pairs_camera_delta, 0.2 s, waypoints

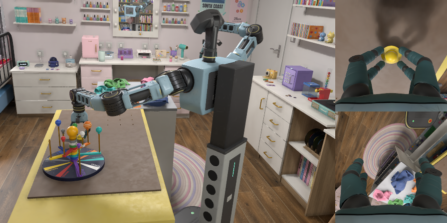R 267 -348 2051, -5 93 36, -67 24 -71, 112, tips 19 -66 131, 19 66 131, -19 66 131, -19 -66 131. L -459 122 1630, -5 93 36, -99 1 -16, 29, tips 18 23 131, 19 -22 131, -19 -22 131, -19 22 131. Base. Camera 766, 5 -93 -36

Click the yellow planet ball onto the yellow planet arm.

R: position x=+0 y=+0 z=+0 rotation rx=+0.1 ry=+0.0 rz=+0.0 index index_x=+0 index_y=+0 index_z=+0 middle middle_x=+0 middle_y=+0 middle_z=+0 | L: position x=-1 y=+5 z=+3 rotation rx=+0.1 ry=-0.1 rz=+0.1 grip=+1 thumb thumb_x=+0 thumb_y=+0 thumb_z=+0 index index_x=+0 index_y=+0 index_z=+0 middle middle_x=+0 middle_y=+0 middle_z=+0 ring ring_x=+0 ring_y=+0 ring_z=+0 | base forward=+0 left=+0 turn_left=+0.0
